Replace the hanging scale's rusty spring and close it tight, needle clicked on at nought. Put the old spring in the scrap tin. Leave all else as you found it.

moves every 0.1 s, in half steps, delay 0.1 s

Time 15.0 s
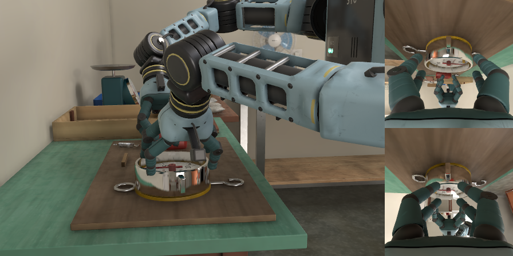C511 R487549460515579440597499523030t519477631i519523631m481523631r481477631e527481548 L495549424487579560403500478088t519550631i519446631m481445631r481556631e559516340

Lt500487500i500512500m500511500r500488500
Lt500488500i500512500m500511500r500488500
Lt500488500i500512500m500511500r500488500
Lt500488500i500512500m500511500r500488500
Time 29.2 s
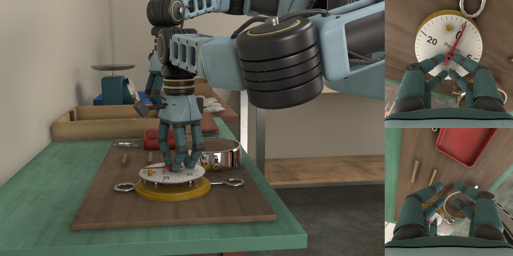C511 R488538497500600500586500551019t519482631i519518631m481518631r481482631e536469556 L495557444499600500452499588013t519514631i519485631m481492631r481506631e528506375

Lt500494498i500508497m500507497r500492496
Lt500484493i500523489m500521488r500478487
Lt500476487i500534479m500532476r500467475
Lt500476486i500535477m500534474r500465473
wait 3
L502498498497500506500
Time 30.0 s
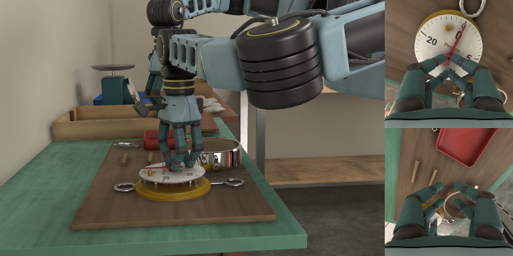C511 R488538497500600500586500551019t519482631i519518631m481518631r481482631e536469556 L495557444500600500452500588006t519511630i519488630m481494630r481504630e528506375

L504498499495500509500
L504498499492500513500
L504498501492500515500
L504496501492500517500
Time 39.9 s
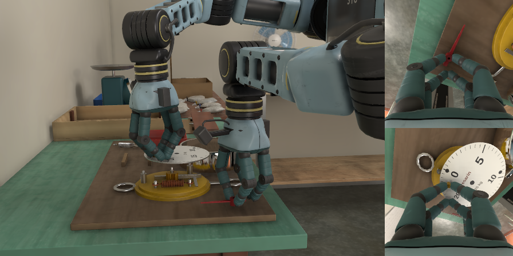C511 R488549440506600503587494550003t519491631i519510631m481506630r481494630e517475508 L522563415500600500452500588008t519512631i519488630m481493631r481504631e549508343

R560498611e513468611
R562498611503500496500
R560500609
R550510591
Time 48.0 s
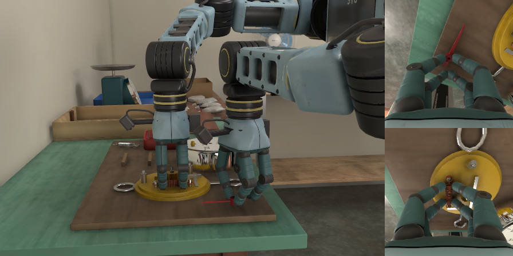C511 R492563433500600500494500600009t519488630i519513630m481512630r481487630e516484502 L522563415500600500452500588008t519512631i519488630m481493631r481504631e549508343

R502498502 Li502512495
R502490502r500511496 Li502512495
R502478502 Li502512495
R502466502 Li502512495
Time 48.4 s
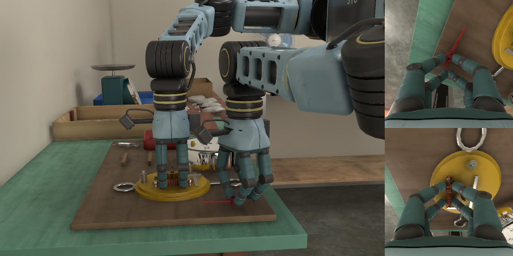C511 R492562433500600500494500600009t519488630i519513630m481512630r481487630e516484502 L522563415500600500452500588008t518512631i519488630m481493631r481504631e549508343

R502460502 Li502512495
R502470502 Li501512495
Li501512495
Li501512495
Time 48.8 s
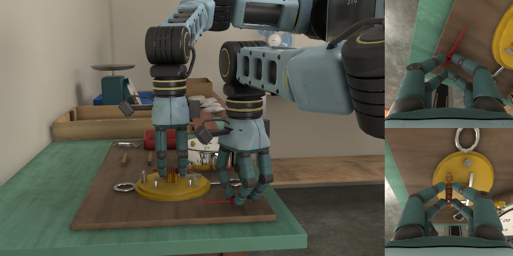C511 R492556433500600500494500600009t519488630i519513630m481512630r481487630e516481503 L522563415500600500452500588008t518512631i519488630m481493631r481504631e549508343

Li501512495
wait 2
R501480522
R498464548
R495464584
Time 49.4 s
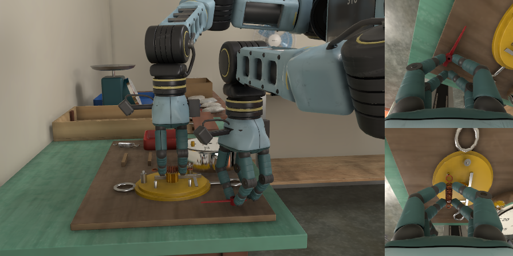C511 R492555434500600500494500600009t519488630i519513630m481512630r481487630e516480504 L522563415500600500452500588008t518512631i519488630m481493631r481504631e549508343

R493480612
R491494628500500500500
R490500634
R490500634
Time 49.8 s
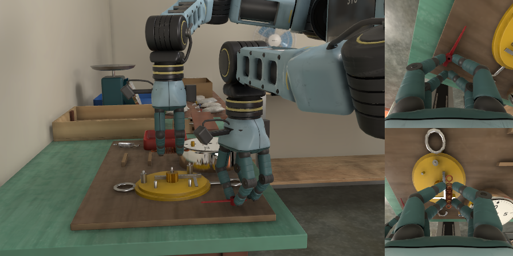C511 R490551454500600499494501600009t519488630i519513630m481512630r481487630e518476526 L522563415500600500452500588008t518512631i519488630m481493631r481504631e549508343

R490500634e537494604
R490500634e543496599
R490500634e548502593
R490500634e553506588
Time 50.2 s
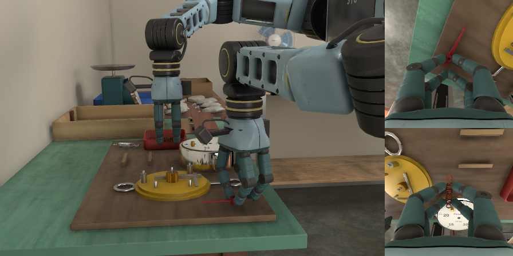C511 R488551478500600499494501600009t519488630i519513630m481512630r481487630e526475545 L522563415500600500452500588008t518512631i519488630m481493631r481504631e549508343

R490500634e556506580
R490500634
R490500634
R490500634
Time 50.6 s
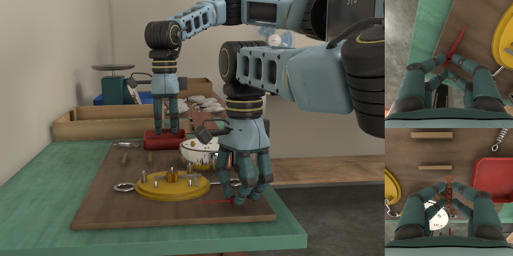C511 R486551499500600499494501600009t519488630i519513630m481512630r481487630e534476556 L522563415500600500452500588008t518512631i519488630m481493631r481504631e549508343

R491502628
R492512604
R496522574
R498520542
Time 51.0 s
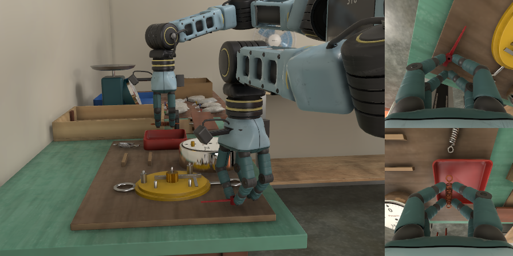C511 R484552522500600499494501600009t519488630i519513630m481512630r481487630e544479566 L522563415500600500452500588008t518512631i519488630m481493631r481504631e549508343

hold
R501502504502502500500
R502498498
hold
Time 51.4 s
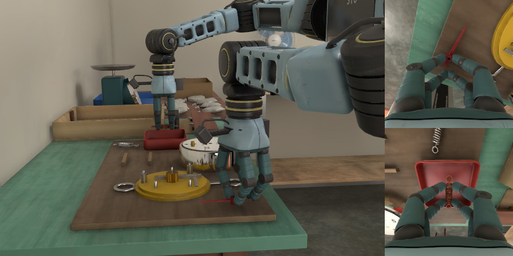C511 R483555527500600500495500600009t519488630i519513630m481512630r481487630e546481567 L522563415500600500452500588008t518512631i519488630m481493631r481504631e549508343

Lt501492497i499511496
hold
Li499512496
Li499512495
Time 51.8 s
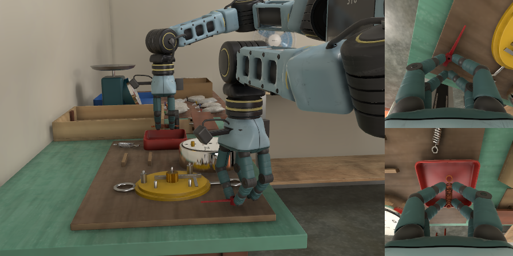C511 R483554527500600500495500600009t519488630i519513630m481512630r481487630e546481567 L522563415500600500452500588008t519512630i519487630m481493631r481504631e549508343

hold
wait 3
R500498498
hold
hold
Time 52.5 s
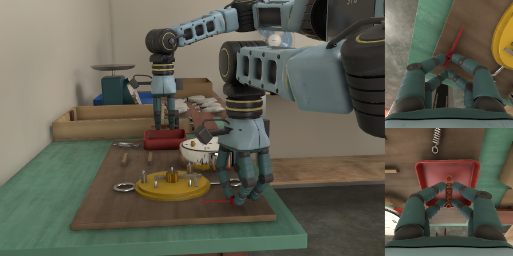C511 R483554527500600500495500600009t519488630i519513630m481512630r481487630e546481567 L522563415500600500452500588008t519512630i519487630m481493631r481504631e549508343

hold
R502524498
R502550498e487510492
R504556499e487512492
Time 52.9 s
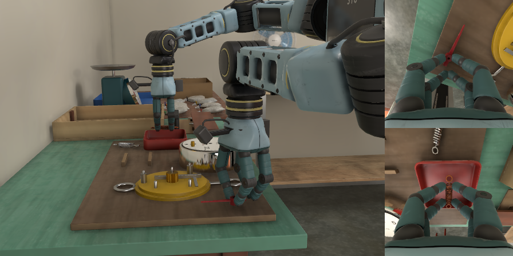C511 R483557527500600500495500600009t519488630i519513630m481512630r481487630e545481567 L522563415500600500452500588008t519512630i519487630m481493631r481504631e549508343

R502544500t500505498i500492497m500492497r500509496e489508492
R502524500t500502499i500497499m500497499r500503499
Rt500499500i500501500m500501500r500499500
Rt500497500i500503500m500503500r500497500
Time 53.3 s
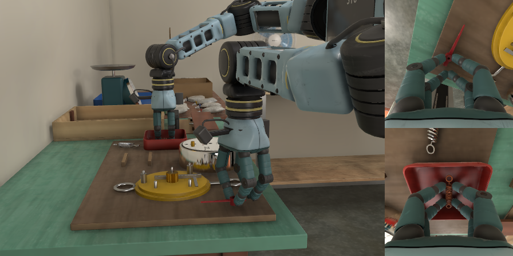C511 R483564527500600500495500600010t519487630i519514630m481513630r481486630e543483566 L522563415500600500452500588008t519512630i519487630m481493631r481504631e549508343

Rt500495500i500505500m500505500r500495500
Rt500493500i500507500m500507500r500493500
Ri500505500r500495500
hold
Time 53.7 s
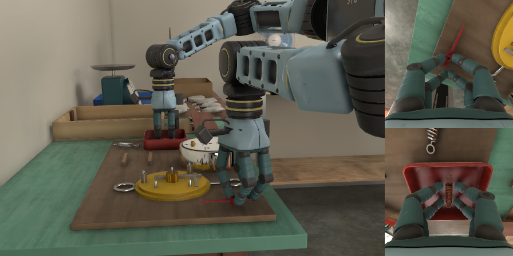C511 R483564527500600500495500600022t519481630i519519631m481518631r481481631e543483566 L522563415500600500452500588008t519512630i519487630m481493631r481504631e549508343

hold
hold
R502474498
R500448498r500500501
R484430496500504500500
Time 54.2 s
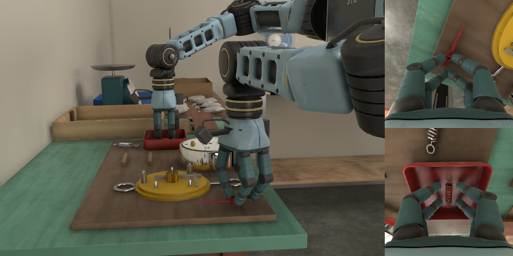C511 R483562527500600500495500600026t519479631i519521631m481521631r481479631e544482567 L522563415500600500452500588008t519512630i519487630m481493631r481504631e549508343

R465432491500512500500
R435454485500520500500
R412478480500528500500
R398496478500534500500
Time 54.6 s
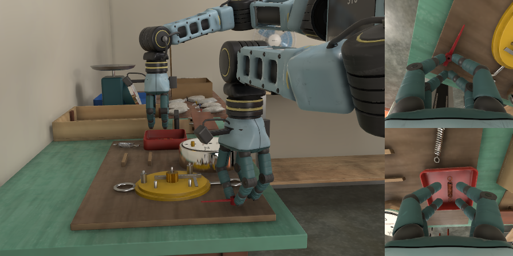C511 R477552526500600500501500600026t519479631i519521631m481521631r481479631e541479564 L522563415500600500452500588008t519512630i519487630m481493631r481504631e549508343

R400504479500534500500e426504417
R423516484500526502500
R451528487
R478526495501506504500
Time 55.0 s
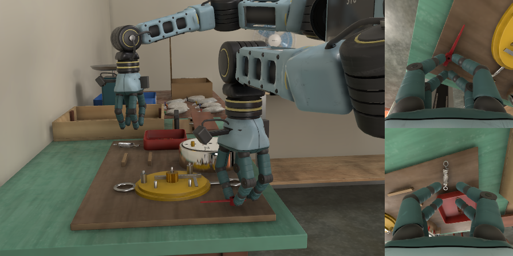C511 R459553522501600499521500598026t519479631i519521631m481521631r481479631e527481549 L522563415500600500452500588008t519512630i519487630m481493631r481504631e549508343

hold
hold
hold
hold
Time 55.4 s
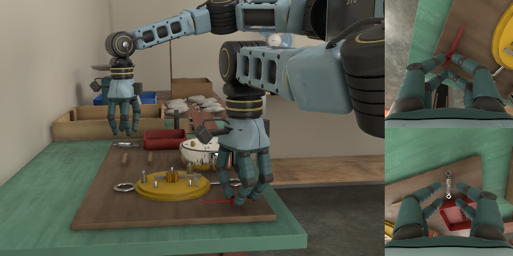C511 R457556521500600500523500597026t519479631i519521631m481521631r481479631e527482548 L522563415500600500452500588008t519512630i519487630m481493631r481504631e549508343

hold
hold
R502514498
R502530498
R502538498500502498500
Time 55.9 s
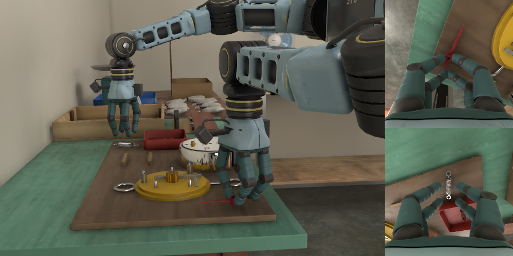C511 R457557521500600500523500597026t519479631i519521631m481521631r481479631e527482548 L522563415500600500452500588008t519512630i519487630m481493631r481504631e549508343

R504536499
R504532499500500500500
R504528501
R502518500
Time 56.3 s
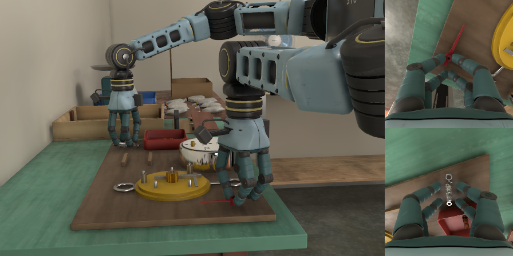C511 R457565521501600500523500597026t519479631i519521631m481521631r481479631e526486547 L522563415500600500452500588008t519512630i519487630m481493631r481504631e549508343

hold
hold
Rt500504501i500496501m500496501r500505500
Rr500505500
